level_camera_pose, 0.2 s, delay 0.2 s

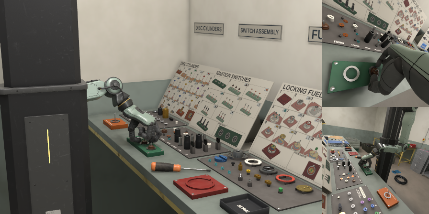R -69 509 1599, 0 100 0, 98 0 -17, 17, tips 22 31 129, 23 81 130, 8 53 80, -13 50 71. Base. Camera 1347, 0 22 98, 100 1 0
R483627650500600500598500483017t500500500i500500500m500500500r500500500 B500500500

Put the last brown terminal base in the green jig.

R486622656500600500600500495015t500501500m500500508r500499508
